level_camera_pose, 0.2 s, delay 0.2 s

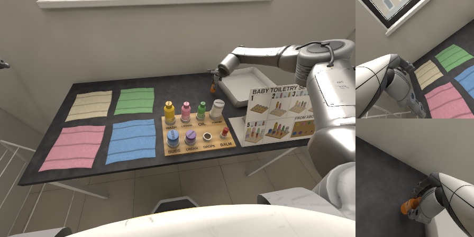R 244 550 706, 0 100 0, 12 -1 99, 25, tips 15 28 134, 25 69 135, 6 69 135, -11 47 60. L -511 205 300, 0 100 0, 14 0 -99, 104, tips 9 10 133, 25 -112 135, 7 -113 135, -11 -113 131. Base. Head -8 52. Camera 632, 0 79 61, 100 0 0
R561637426500600500512499599025t500500500i500500500m500500500r500500500 L372551325500600500514500401104t500500500i500500500m500500500r500500500 B500500500 E500500

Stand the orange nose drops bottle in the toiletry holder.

R559621423500600500511500599010t500515496i499493498m500493497r500499500
